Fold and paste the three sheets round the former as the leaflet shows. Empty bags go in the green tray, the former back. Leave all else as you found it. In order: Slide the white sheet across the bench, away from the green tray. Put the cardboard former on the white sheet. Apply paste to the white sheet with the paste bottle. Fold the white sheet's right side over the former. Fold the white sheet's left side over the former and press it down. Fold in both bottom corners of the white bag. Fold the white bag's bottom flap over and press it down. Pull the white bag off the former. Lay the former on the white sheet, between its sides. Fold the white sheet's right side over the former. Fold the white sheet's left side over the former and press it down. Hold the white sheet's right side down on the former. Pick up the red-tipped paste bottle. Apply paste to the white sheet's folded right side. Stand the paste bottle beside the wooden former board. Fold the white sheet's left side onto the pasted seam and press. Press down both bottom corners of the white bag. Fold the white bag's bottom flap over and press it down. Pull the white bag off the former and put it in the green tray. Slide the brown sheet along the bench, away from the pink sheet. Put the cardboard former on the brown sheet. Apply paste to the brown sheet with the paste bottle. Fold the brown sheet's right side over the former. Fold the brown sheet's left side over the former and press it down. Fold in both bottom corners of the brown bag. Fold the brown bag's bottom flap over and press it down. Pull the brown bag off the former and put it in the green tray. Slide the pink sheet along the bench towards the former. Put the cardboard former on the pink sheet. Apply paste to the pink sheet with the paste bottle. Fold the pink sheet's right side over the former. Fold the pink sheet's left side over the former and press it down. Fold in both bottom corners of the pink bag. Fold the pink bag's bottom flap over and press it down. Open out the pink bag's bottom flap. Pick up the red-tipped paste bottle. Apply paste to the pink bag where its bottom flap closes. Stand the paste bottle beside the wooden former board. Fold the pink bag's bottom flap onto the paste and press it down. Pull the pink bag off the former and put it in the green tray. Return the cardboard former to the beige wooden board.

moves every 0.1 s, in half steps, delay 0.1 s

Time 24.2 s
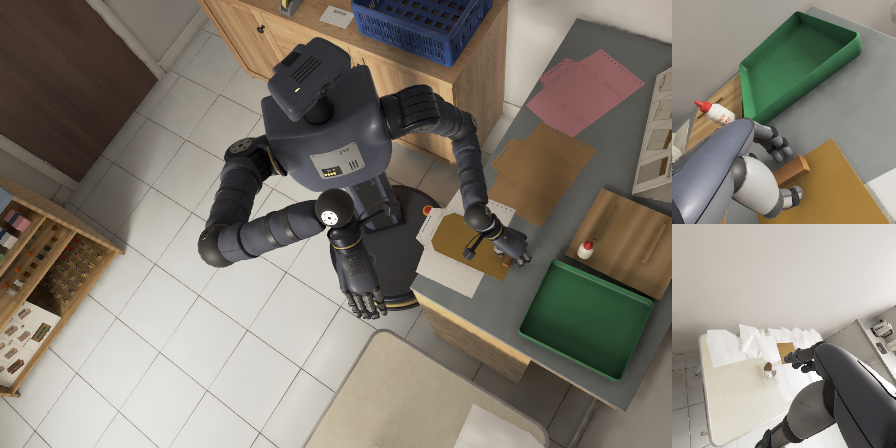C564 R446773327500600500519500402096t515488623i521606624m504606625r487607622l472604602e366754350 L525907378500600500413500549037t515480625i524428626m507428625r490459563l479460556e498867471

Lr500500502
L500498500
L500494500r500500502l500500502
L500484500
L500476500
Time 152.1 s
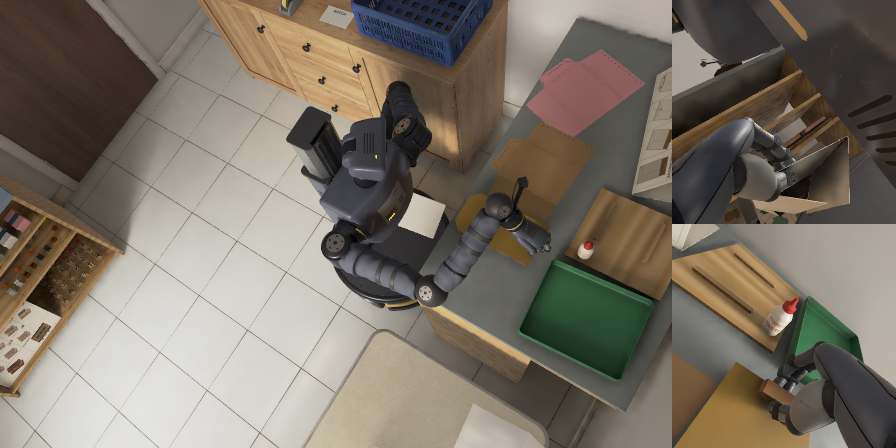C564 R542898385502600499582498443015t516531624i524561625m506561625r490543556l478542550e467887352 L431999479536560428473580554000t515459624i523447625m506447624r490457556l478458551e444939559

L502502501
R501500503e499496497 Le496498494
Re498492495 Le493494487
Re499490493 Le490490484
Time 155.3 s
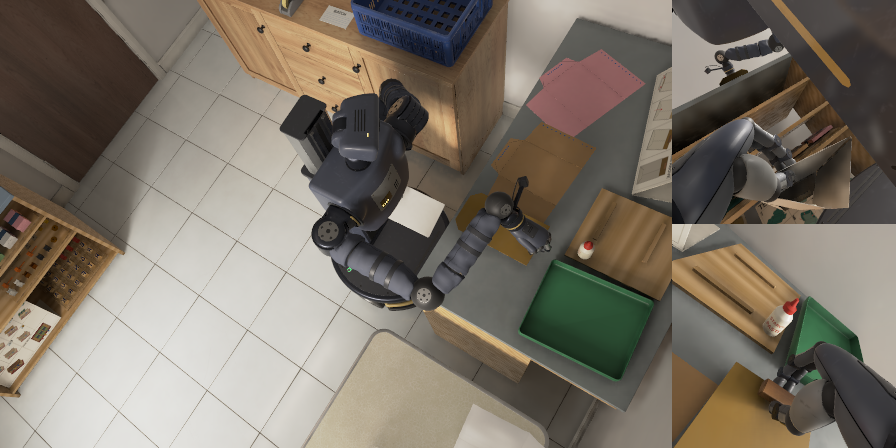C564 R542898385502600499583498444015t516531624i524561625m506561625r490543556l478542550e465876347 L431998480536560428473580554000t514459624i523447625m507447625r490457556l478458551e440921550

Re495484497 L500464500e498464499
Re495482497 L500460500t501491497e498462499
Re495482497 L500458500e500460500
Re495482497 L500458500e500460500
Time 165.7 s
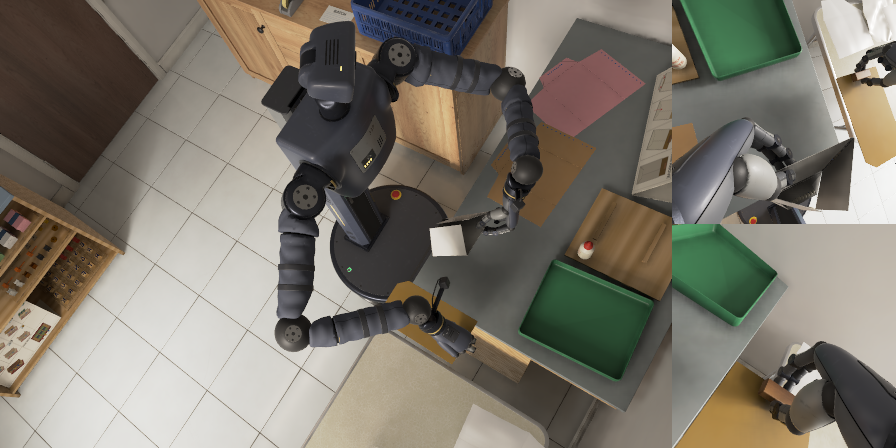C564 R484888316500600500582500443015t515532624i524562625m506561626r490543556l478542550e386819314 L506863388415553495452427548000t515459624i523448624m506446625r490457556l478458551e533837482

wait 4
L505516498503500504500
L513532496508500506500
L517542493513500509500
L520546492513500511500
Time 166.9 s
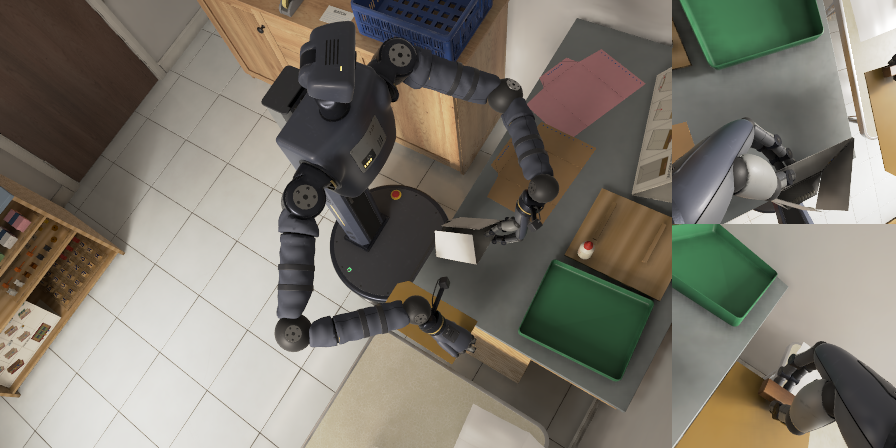C564 R484888316500600500582500443015t515532624i524562625m506561626r490543556l478542550e386819314 L511876386410543501460416538000t515459624i523448624m506446625r490457556l478458551e530840475

L507524495
L513522493
L513522491
L514522489t501490496i499505498m500502499
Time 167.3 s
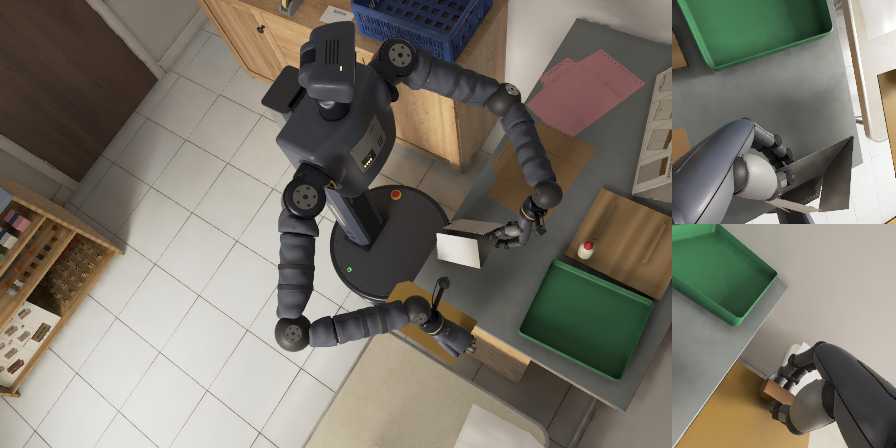C564 R484888316500600500582500443015t515532624i524562625m506561626r490543556l478542550e386819314 L513882384410543502461416537000t515459624i523447624m506447625r490457556l478458551e529842472

L514520489t500497499i500502500m500501500
L513520491t500501500i500499500m500499500
L513520493t500502500i500498500m500497500
L511522492t500503500i500497500m500496500
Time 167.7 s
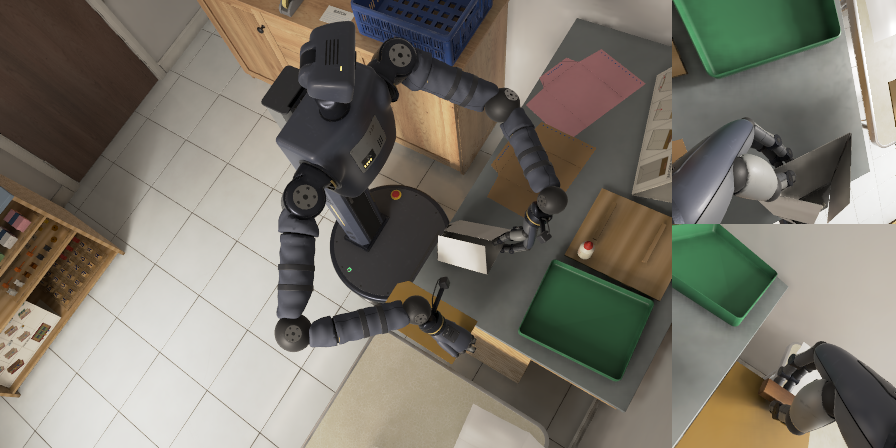C564 R484888316500600500582500443015t515532624i524562625m506561626r490543556l478542550e386819314 L517887382410543502461416537000t515461624i524446625m506446625r490457556l478458551e527842468

L510522494t500504500i500496500m500495500
L510522494t500506500i500495500m500495500r500502504l501502503
L510522494l500501503
L507524495r500502507l501502505
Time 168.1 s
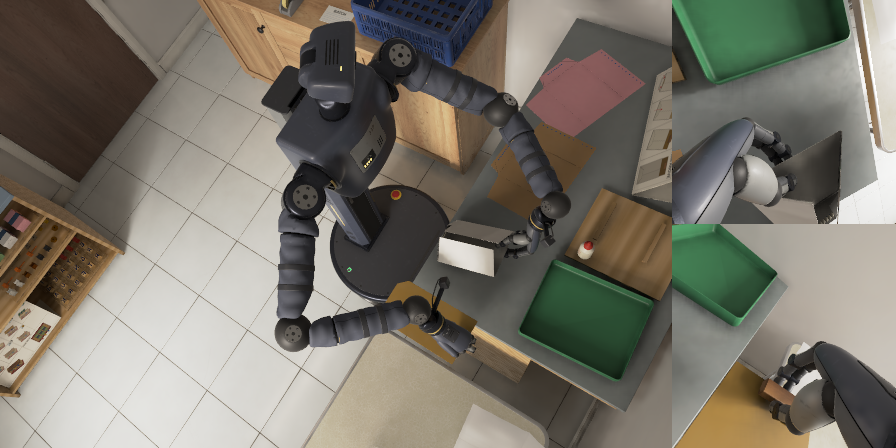C564 R484888316500600500582500443015t515532624i524562625m506561626r490543556l478542550e386819314 L519892381410543502461416537009t515465624i524441625m506441625r490458558l478459552e526843466

Rt502517494m499490496 L507524495i500498501m500499501r500500504l500501503
L506522496r500500502l500500502
L504520496r500500502l500500502
L506518496
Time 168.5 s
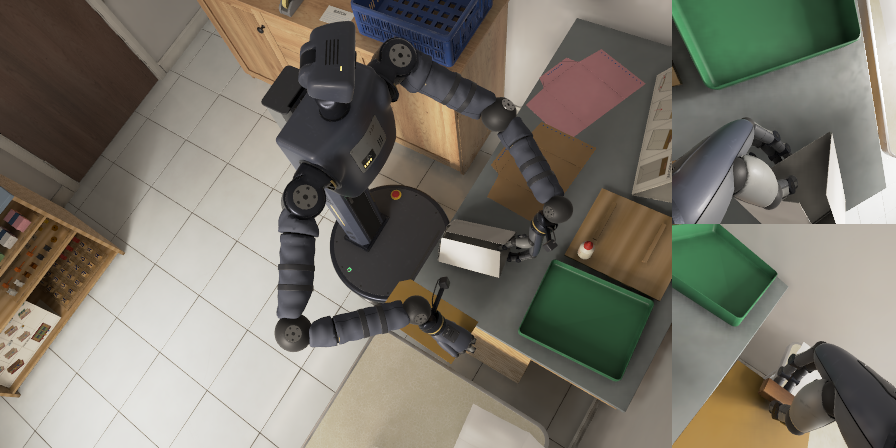C564 R484888316500600500582500443015t516531624i524562625m505561626r490543556l478542550e386819314 L520897380410543502461416537013t515467624i524439626m506439626r490459562l478460556e525844463

L509510496r500500502
L513504493r500500502l501500502
L526500484
L538496479
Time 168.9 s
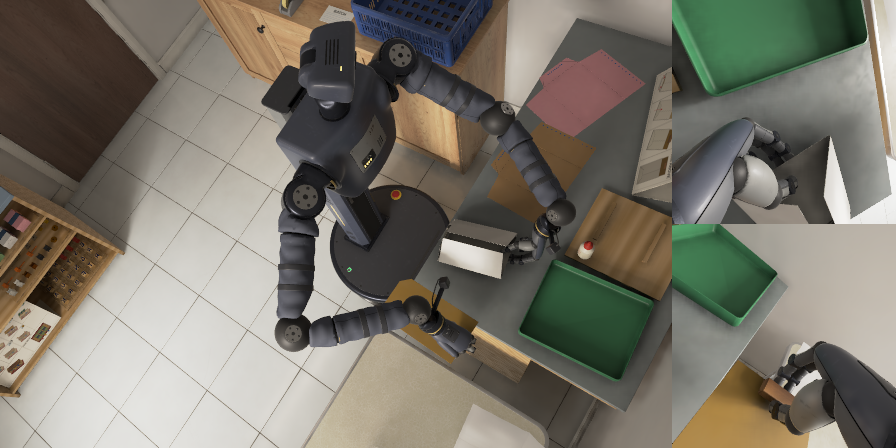C564 R484888316500600500582500443015t516531624i524562625m505561625r490543556l478542550e386819314 L524899377410543502461416537014t515467624i524439626m506439626r490459565l479460559e523843457

L537482480r500501501l500501501
L530468488
L521448497
L513432504e526472520
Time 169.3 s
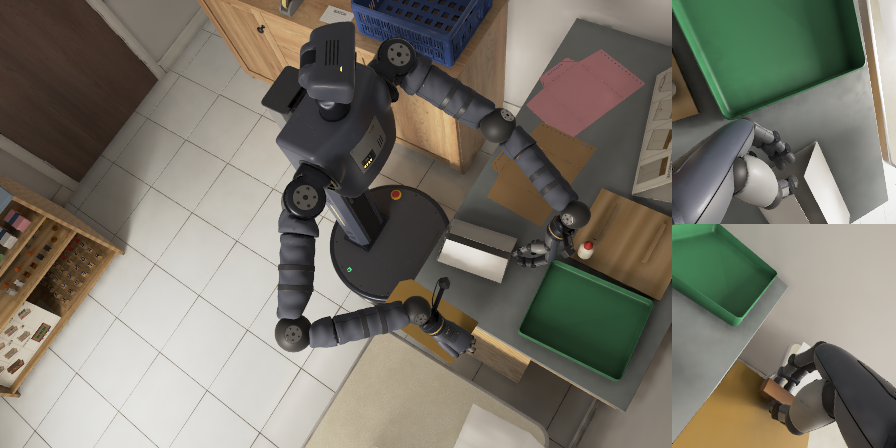C564 R484888316500600500582500443015t516531624i524562625m505561625r490543556l478542550e386819314 L531892374410543502461416537014t515467624i524439626m506439626r490460566l478461560e524836451

L510432507
L508444506
L504468502
L500490500
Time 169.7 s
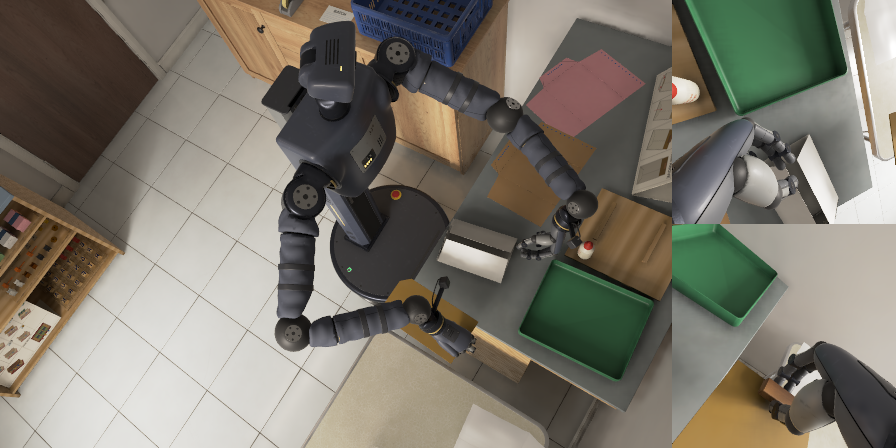C564 R484888316500600500582500443015t516531624i524562625m505561625r490543556l478542550e386819314 L532880376410543501460416537013t515467624i524439626m506439626r490460566l478461560e528832455

hold
hold
hold
Lt514495500i501487502m500494502r500500501
Lt538479492i503458498m500478505r500502514l501500504
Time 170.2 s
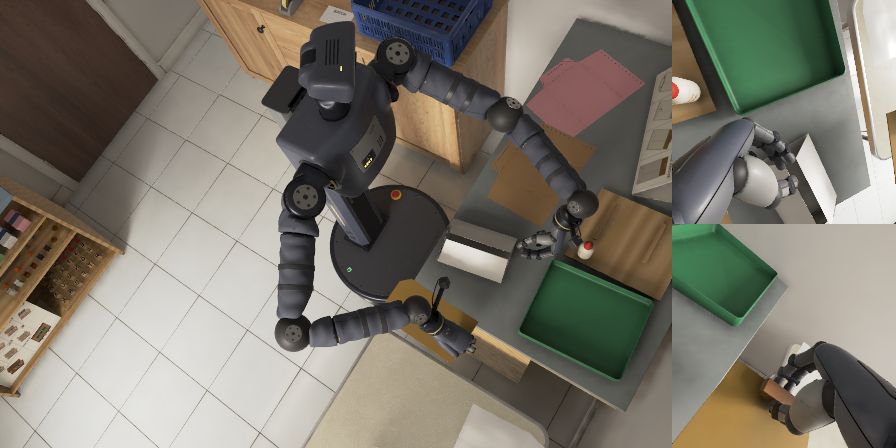C564 R484888316500600500582500443015t516531624i524562625m505561625r490543556l478542550e386819314 L532880376410543502461416537015t518467624i524436626m506438626r490460566l478461560e528832455

Lt548461477i503437486m500437497r497476546l497492530
Rt500518494i500494499m500492496 Lt536449462i501438473m498426484r493425548l487457544
Lt505447456i500460475m498437474r493396513l479424524
Lt492465471i500481484m498467477l484430499
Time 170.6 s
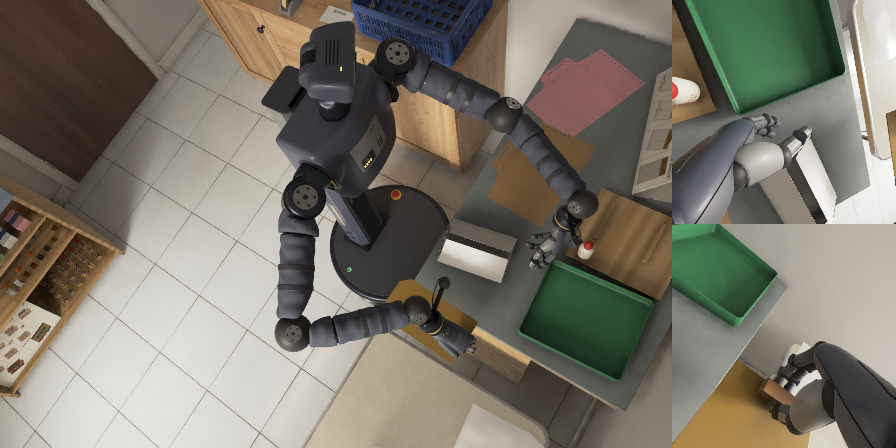C564 R484888316500600500582500443015t516531624i524562625m506561625r490543556l478542550e386819314 L532880375410543502461416537039t569423596i527369609m506369621r485415621l469440601e528832455

Lt494485486i500496497m499492493r500473487l494466489
Lt497499501i500505505m500507505r500498498l499490493
Lt496508510i501511510m500550522r501525515l500506504
Lt488515516i502520515m500596500r504576508l507539511
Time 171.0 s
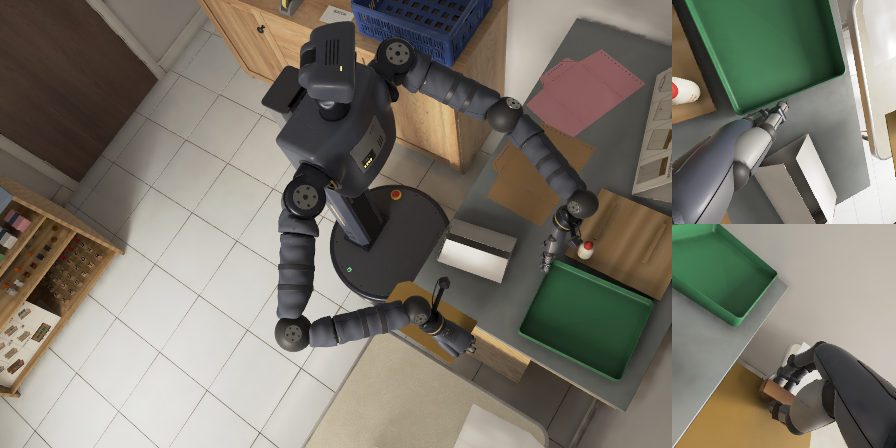C564 R484888316500600500582500443015t515531624i525562625m506561625r490543556l478542550e386819314 L532880375410543502461416537025t560400577i527363604m505356611r483364605l459385593e528832455

Lt479519515i502521514m501596453r507597470l517573490
Lt477513508i501516510m502558441r506570444l517566460
Lt485507504i500510505m501514461r503525450l517533455
Lt493504500i500506503l506506473
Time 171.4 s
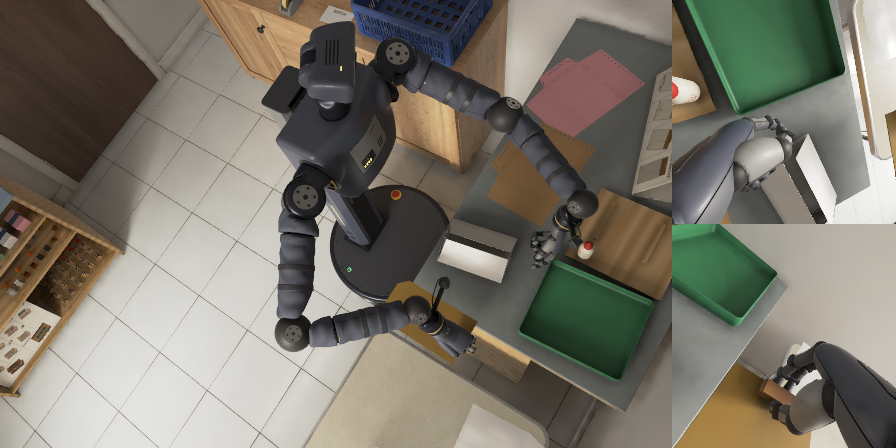C564 R484888316500600500582500443015t515531624i525562625m506561625r490543556l478542550e386819314 L532880376410543502461416537000t536418594i529385619m506461573r490463573l478462573e528832455

Lt499503500m500499494l500500491
L499498502499500497500t500503501i500502501r500500498
L495498506495502488500t500502501i500501500r500500498l500500498
L488498514491502478500r500499497l500500497
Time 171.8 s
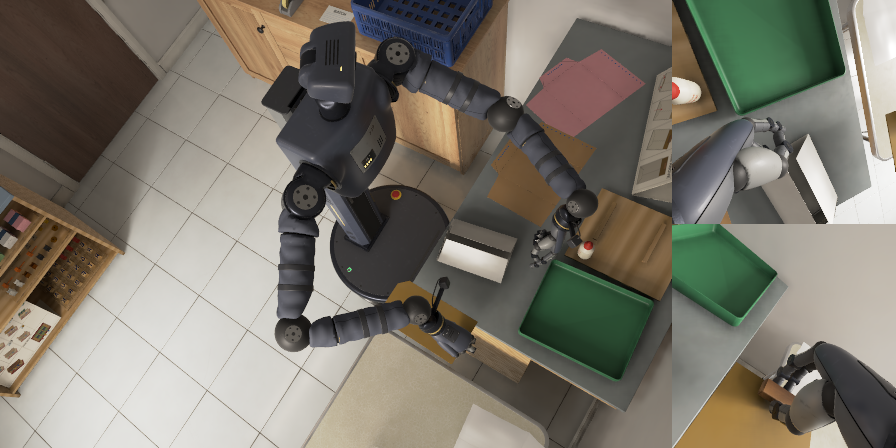C564 R484888316500600500582500443015t515531624i525562625m506561625r490543556l478542550e386819314 L532880376411545501459417538000t533421594i529390622m506460565r490463562l478463557e528832455

L485498521489502468500r500500498l500500498
L480496526486504462500r500500498
L476496526484506461500r500500499
L476498526485506459500
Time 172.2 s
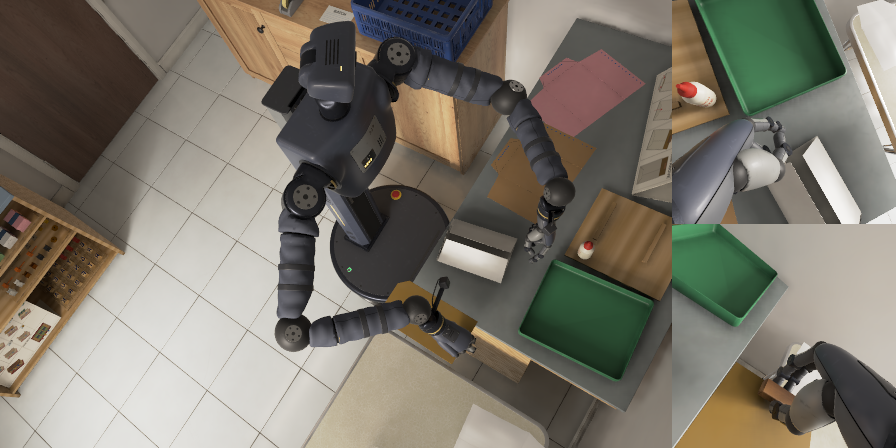C564 R484888316500600500582500443015t515531624i525562625m506561625r490543556l478542550e386819314 L529880380425566498441434546000t532422595i529390621m506460564r490463559l478463555e532835470

L476498526485504459500
L476498526484504461500
L475500528485506459500
L475500528485506459500
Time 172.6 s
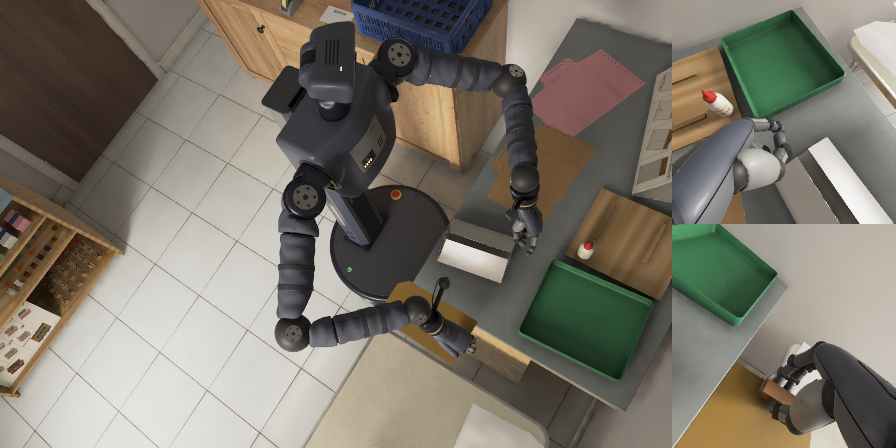C564 R484888316500600500582500443015t515531624i525562625m506561625r490543556l478542550e386819314 L525881386454588491424466556000t532422595i529390621m506460564r490463559l478463555e533836486

L474500525485506459500e497504541
L476500526485504459500e495506536
Rt501517494i498493498 L475502528485504459500
R504498500 L475504528485504459500
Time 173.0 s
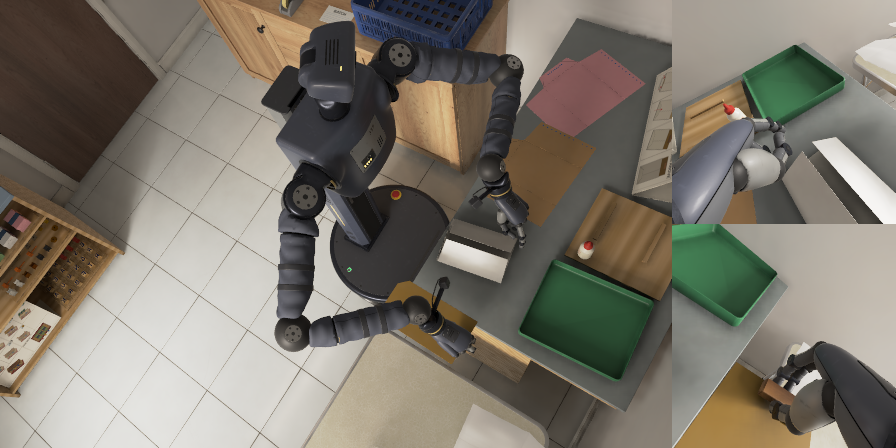C564 R484888316500600500582500443015t515531624i524562625m506561625r490543556l478542550e386819314 L520881392483597481421498561000t532422595i529390621m506460564r490463559l478463555e532838494

R524496496500498500500 L466506528486504462500
R549494491 L454512529487504464500
R573492488499498497500 L438520529488504470500
R588490486497498496500 L421526532490504475500e467546504
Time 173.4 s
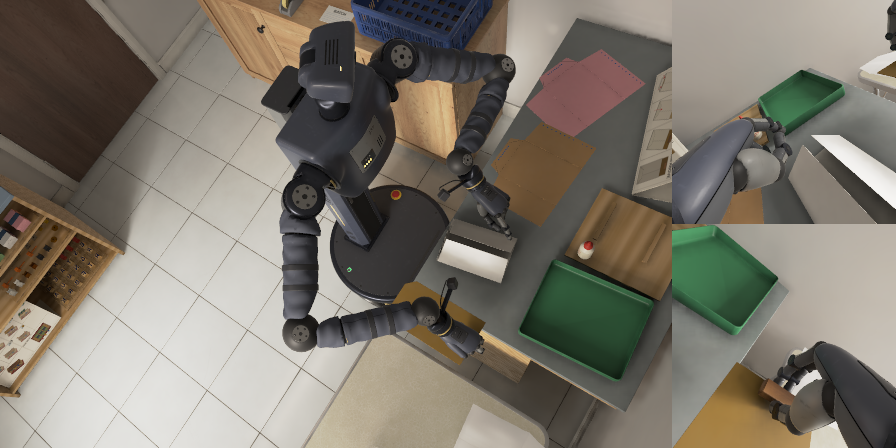C564 R492887314501600500583499444015t515531624i524562625m506561625r490543556l478542550e391821314 L513883397506596472425523562000t532422595i529390621m506460564r490463559l478463555e528844499

R593488484496498496500 L411530534493502479500e462552496
R593488484496498496500 L407532534493502479500e453558492
R592488486497498496500 L405532533493502479500e446560491
R594488487497498496500 L405532533493502479500e442558491
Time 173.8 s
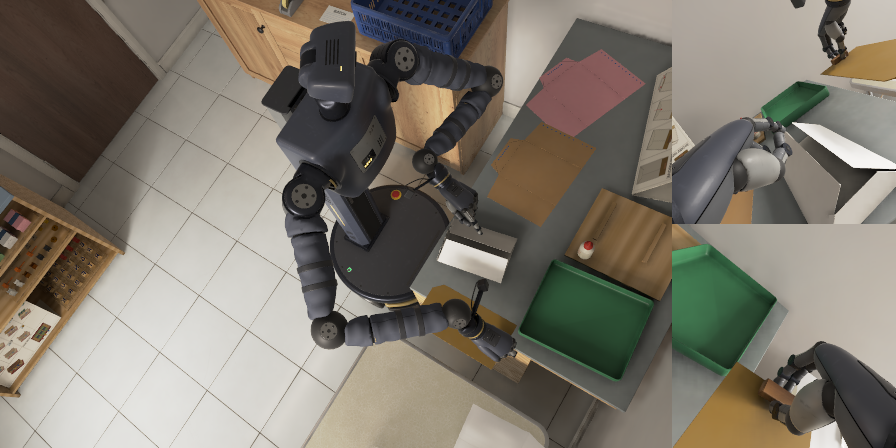C564 R515884311504600498584496446015t515531624i524562625m506561625r490543556l478542550e413824316 L491890405523591465432541561000t532422595i529390621m506460564r490463559l478463555e517859498

R593490493497498496500 L405532533493502479500e440556490
R592492504496498496500 L407532534493502479500e437552491
R591494514 L420534529493502483500e443542494
R590496525497500496500 L436540521494502486500e444536510
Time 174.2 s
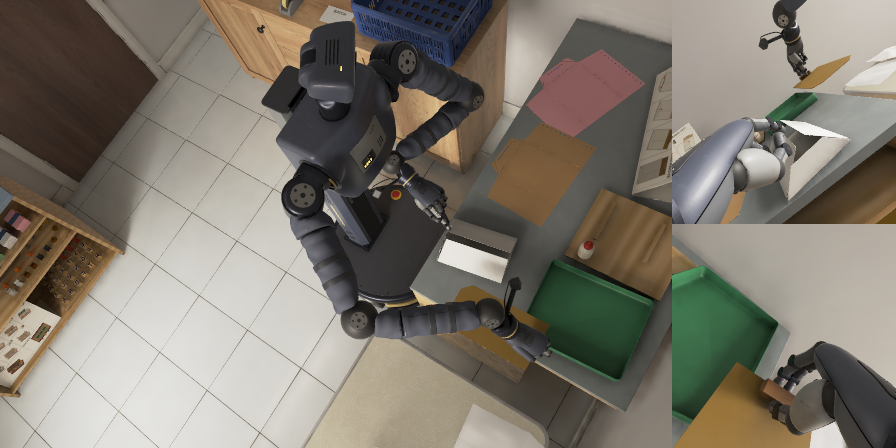C564 R536883311506600496585493447015t515531624i524562625m506561625r490543556l478542550e432824323 L471897412536584460440554560000t532422595i529390621m506460564r490463559l478463555e503870496

R589498531496500494500 L462550512e451526522
R590498534 L484556505500502496500
R589498538497500496500 L497558501
R584502542496500496500 L504556497500500500500
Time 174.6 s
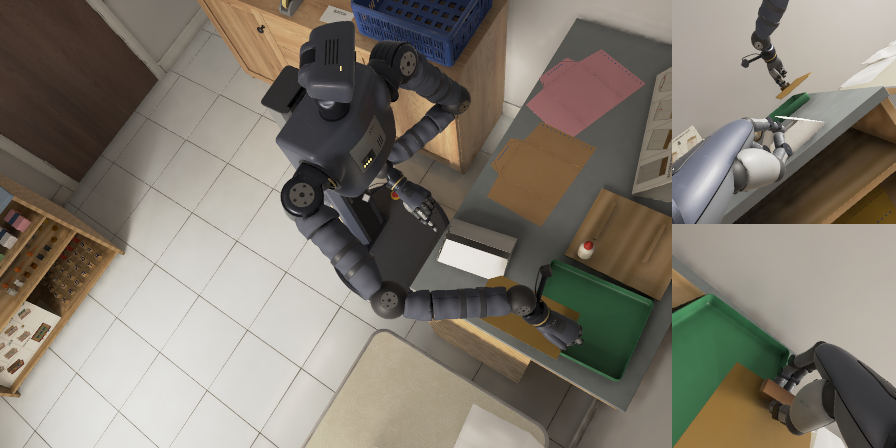C564 R553882317508600495585490448015t515531624i524562625m506561625r490543556l478542550e446825332 L466907414540582458444558559000t532422595i529390621m506460564r490463559l478463555e496874499

R572508552495498493500 L510546494
R563510563495498493500 L513534491
R554514572495498493500e546502564 L513520491e509496491
R543514575494496490500e533504550 L513510493
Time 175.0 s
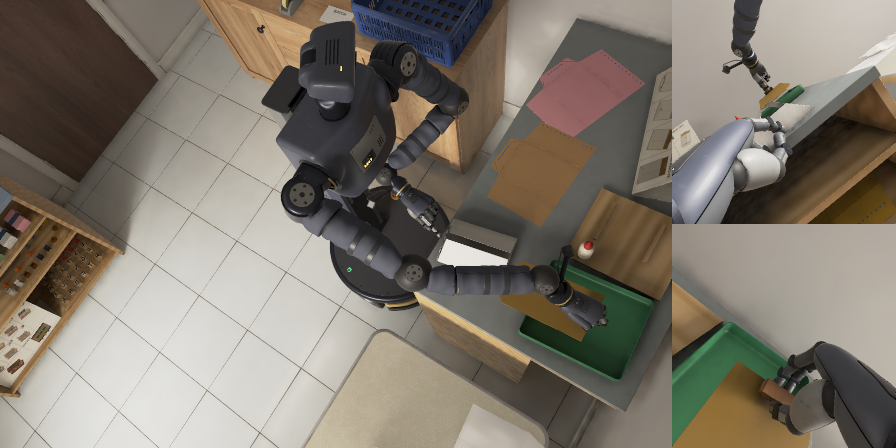C564 R570885332513599491585484449015t515531624i524562626m506561625r490543556l478542550e464825352 L469917412540582458444558559000t532422595i529390621m506460564r490463559l478463555e495874498

R525510566491498487500 L507504495
R509506554488498483500
R495500538489498481500i499492497m500493497
R487496525490500484500
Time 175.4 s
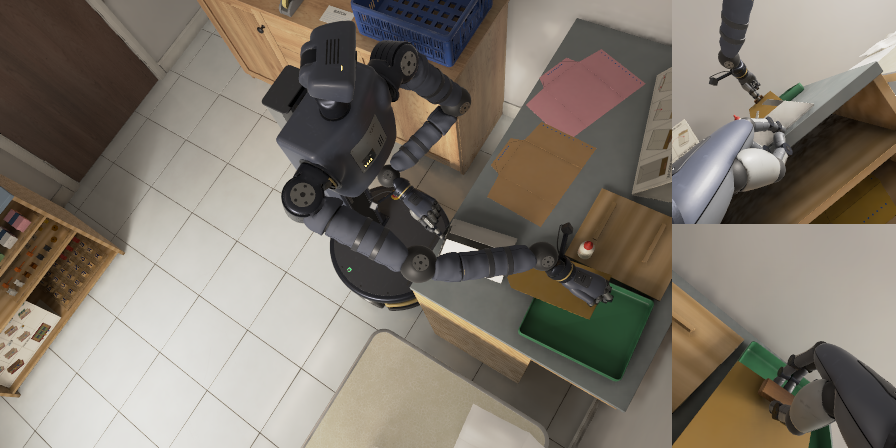C564 R574886343524596485583472453015t515531624i524562626m506561625r490543556l478542550e464828354 L470917411540582458444557559000t532422595i529390621m506460564r490463559l478463555e496874498

R489498513494500490500
hold
hold
R496502503
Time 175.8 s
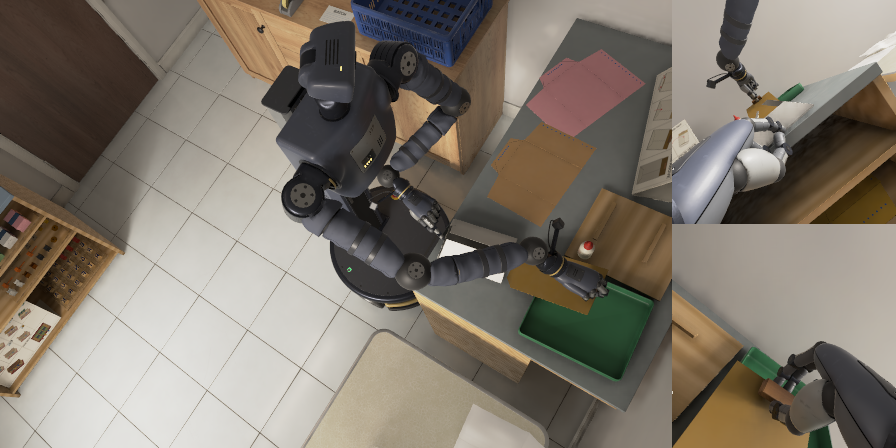C564 R573885345530594481581465454015t515531624i524562625m506561625r490543556l478542550e461830350 L470917411540582458444557559000t532422595i529390621m506460564r490463559l478463555e496874498

R492506507503498504500
R488510510
R487510513503498504500
R487510512504498506500
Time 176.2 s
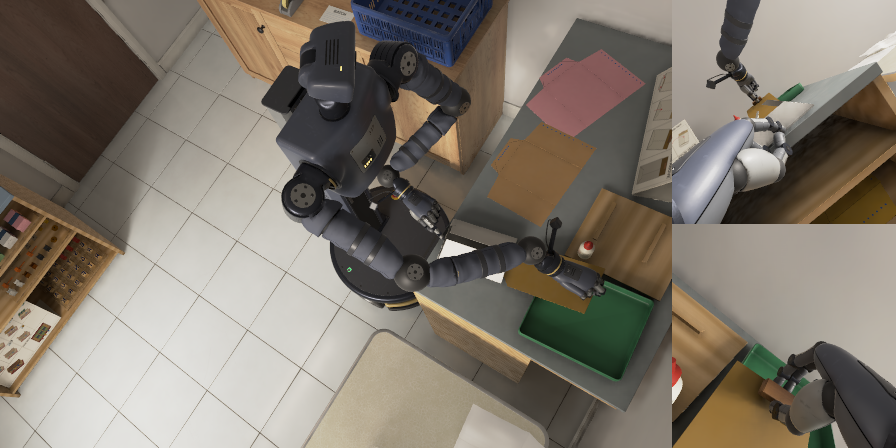C564 R570887347528595483583467454015t515532624i524562625m506561625r490543556l478542550e459831349 L470917411540582458444557559000t532422595i529390621m506460564r490463559l478463555e496874498

R487508509504498506500
R486508506502500505500
R484510505504500504500
R484510505504500506500
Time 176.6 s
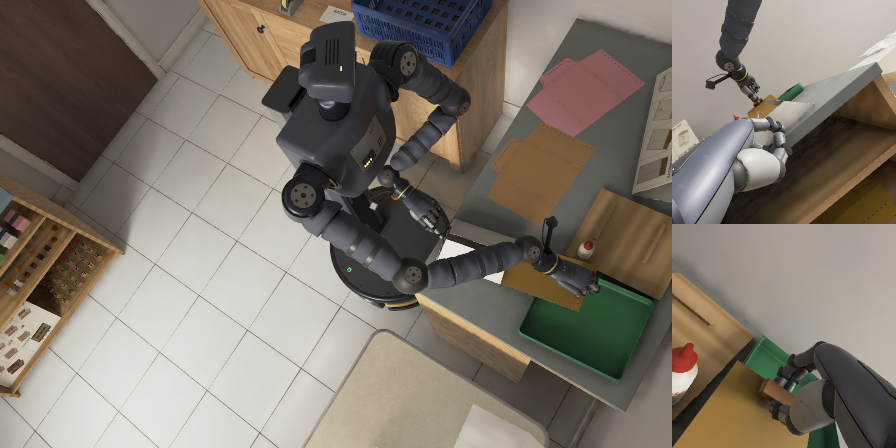C564 R567889349524596485584471454015t515532624i524562625m506561625r490543556l478542550e458831348 L470917411540582458444557559000t532422595i529390621m506460564r490463559l478463555e496874498

R485510504504500506500
R487510504505500507500e496496494
R485510504505500507500e497494492
R482506500504502506500
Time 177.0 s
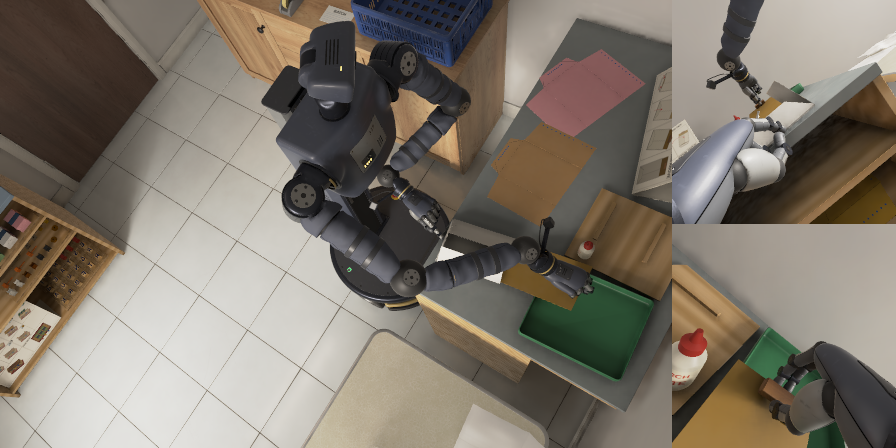C564 R564892350519597489585478453015t516532624i524562625m506561625r490543556l478542550e457831346 L470917411540582458444558559000t532422595i529390621m506460564r490463559l478463555e496874498

R479506501504502506500
R479506501504502506500
R479504501
R478504500501502503500
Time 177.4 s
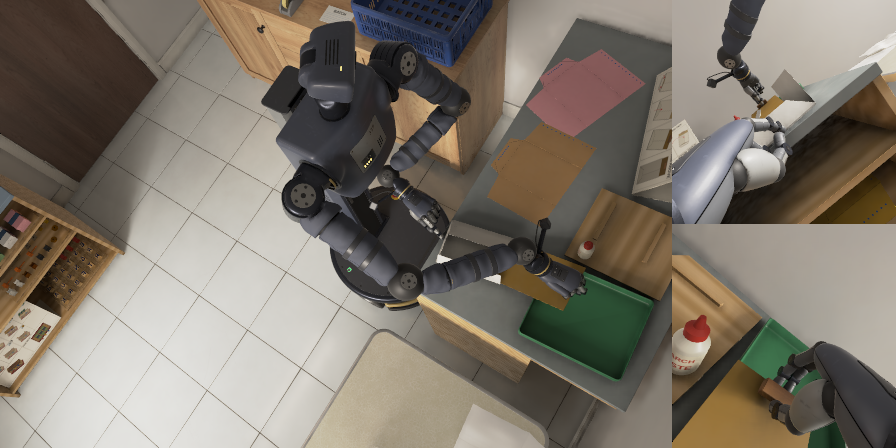C564 R559893350516598490585482451015t516532624i524562625m506561625r490543556l478542550e455832343 L470917411540582458444558559000t532422595i529390621m506460564r490463559l478463555e496874498

R478504500501502503500
R479502501501502503500
R484502501
R490502502
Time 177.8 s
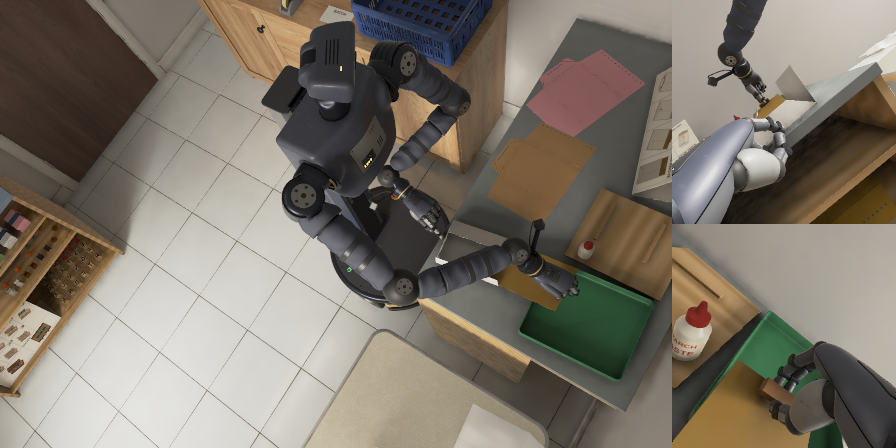C564 R555894350514599491585483450015t516532624i524562625m506561625r490543556l478542550e452832341 L470917411540582458444558559000t532422595i529390621m506460564r490463559l478463555e496874498

hold
hold
hold
R502498505500498500500
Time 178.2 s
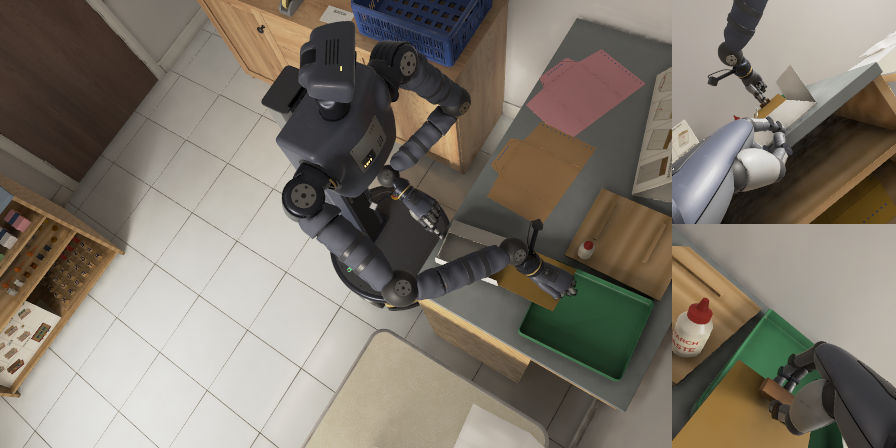C564 R554894350514599491585483450015t516532624i524562625m506561625r490543556l478542550e451833341 L470917411540582458444558559000t532422595i529390621m506460564r490463559l478463555e496874498

R504498509500496500500t499517494m500493498
R504500513500494500500
R504500513500492500500
R504500515500490500500
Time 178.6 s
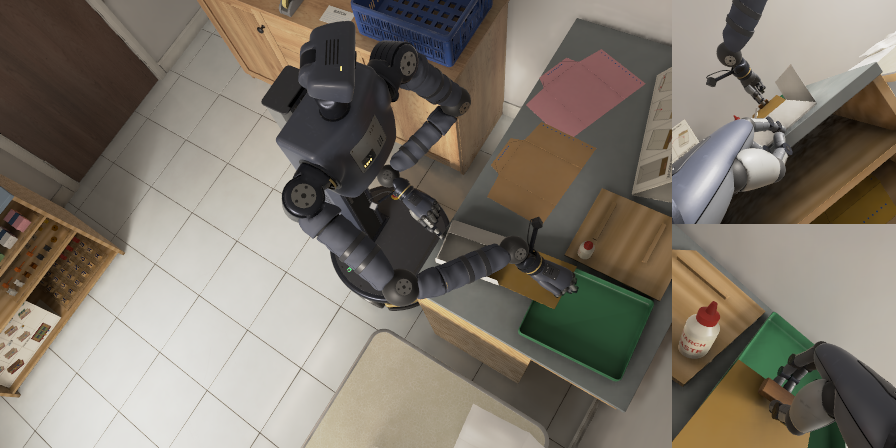C564 R555894352514599491586483453015t516532624i524562625m506561625r490543556l478542550e452833341 L470917411540582458444558559000t532422595i529390621m506460564r490463559l478463555e496874498

R504498513500490500500
R504498513501492498500
R504500515501492498500
R499502515500494500500
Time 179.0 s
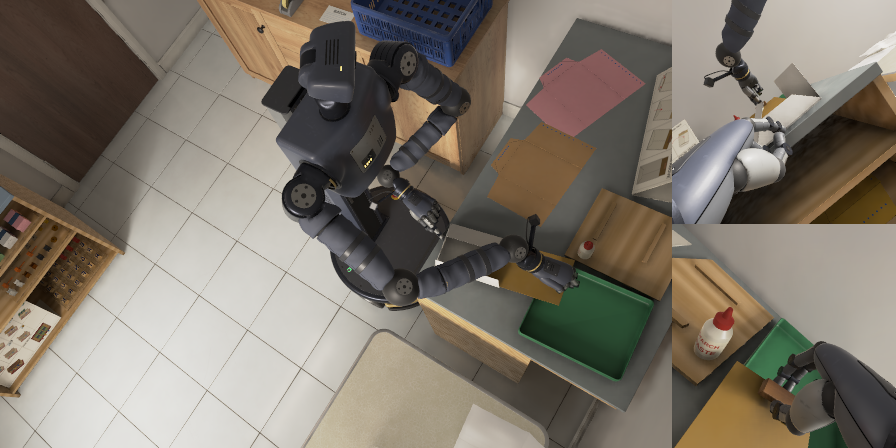C564 R556894355516598492589483459015t515532624i524562625m506562626r490543556l478542550e452833341 L470917411540582458444557559000t532422595i529390621m506460564r490463559l478463555e496874498

R490502515499496502500e497498496
R482502513e492496489
R476502512
R473504513502500501500
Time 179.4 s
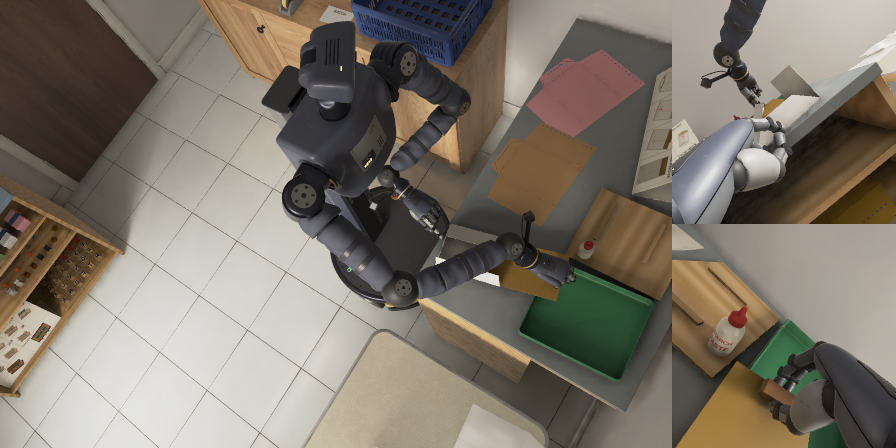C564 R553895359515598492591483461015t515532624i524562625m506562626r490543556l478542550e451833340 L470917411540582458444557559000t532422595i529390621m506460564r490463559l478463555e496874498

R473506513
R473504513
R473502513501500503500
R473504513t502516495m499491497
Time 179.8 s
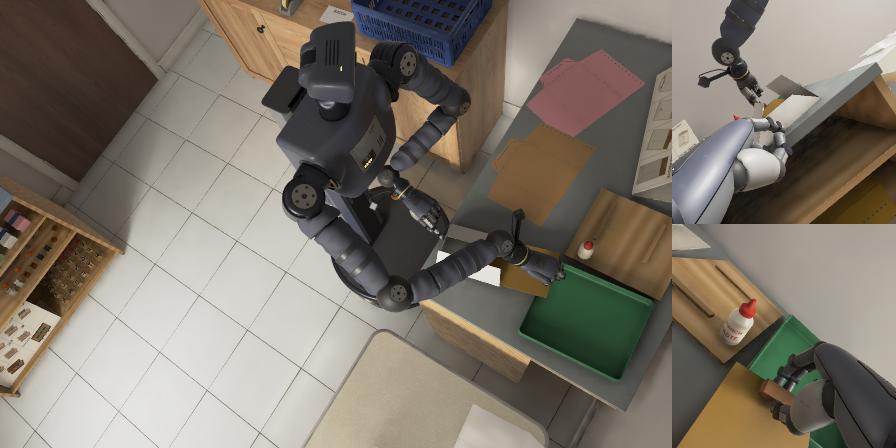C564 R547896362515599493591483461015t514532624i524562625m506562626r490543556l478542550e448834338 L470917411540582458444557559000t532422595i529390621m506460564r490463559l478463555e496874498

R473504513
R472504515
R473506513e488500492
R477508511501500503500
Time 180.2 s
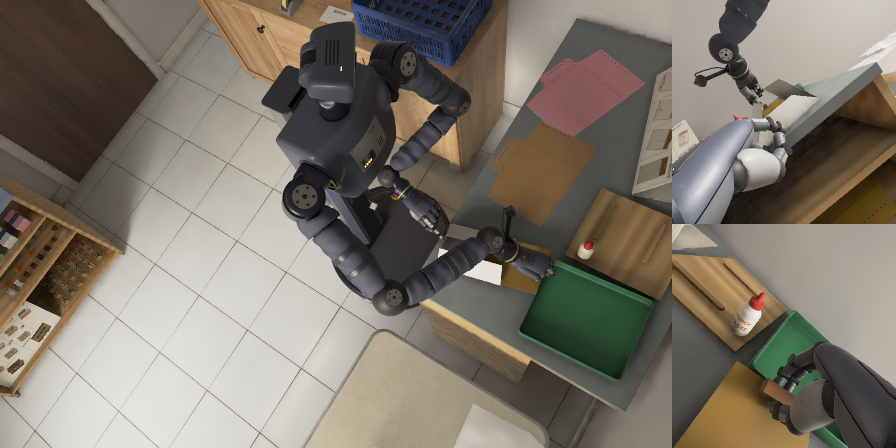C564 R540897365514599493591484461015t515532624i524562625m506561626r490543556l478542550e444836335 L470917411540582458444558559000t532422595i529390621m506460564r490463559l478463555e496874498

R479508510503500504500
R482510509502500505500
R487508509
R493506505
